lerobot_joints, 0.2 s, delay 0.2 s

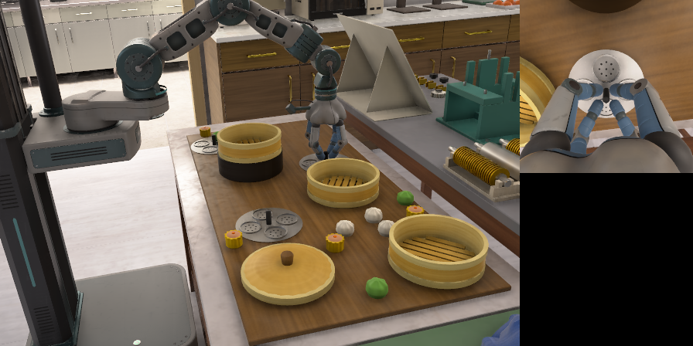R joints 24 -17 54 77 0 50 -41, 684 -124 759, 0 0 -100, 83 56 0, 23, tips 0 -21 157, 21 0 157, 0 21 158, -21 0 157. Torso joints 539. Base. Camera 225 -1367 1306, 19 89 -42, 97 -23 -5
{"j1.pos": 23.9, "j2.pos": -17.2, "j3.pos": 53.5, "j4.pos": 76.7, "j5.pos": 0.2, "j6.pos": 49.5, "j7.pos": -41.1, "grip.pos": 15, "thumb_x.pos": 0.0, "thumb_y.pos": -21.2, "thumb_z.pos": 157.1, "index_x.pos": 21.0, "index_y.pos": 0.0, "index_z.pos": 157.3, "middle_x.pos": 0.0, "middle_y.pos": 21.3, "middle_z.pos": 157.5, "ring_x.pos": -20.9, "ring_y.pos": 0.0, "ring_z.pos": 157.2, "t1.pos": 539.1, "forward.pos": 0.0, "left.pos": 0.0, "turn_left.pos": 0.0}

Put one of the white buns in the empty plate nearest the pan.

{"j1.pos": 22.9, "j2.pos": -19.0, "j3.pos": 45.7, "j4.pos": 82.4, "j5.pos": 0.3, "j6.pos": 51.6, "j7.pos": -38.3, "grip.pos": 15, "thumb_x.pos": 0.0, "thumb_y.pos": -21.0, "thumb_z.pos": 157.1, "index_x.pos": 21.6, "index_y.pos": 0.0, "index_z.pos": 157.4, "middle_x.pos": 0.0, "middle_y.pos": 22.1, "middle_z.pos": 157.6, "ring_x.pos": -21.5, "ring_y.pos": 0.0, "ring_z.pos": 157.2, "t1.pos": 539.1, "forward.pos": 0.0, "left.pos": 0.0, "turn_left.pos": 0.0}
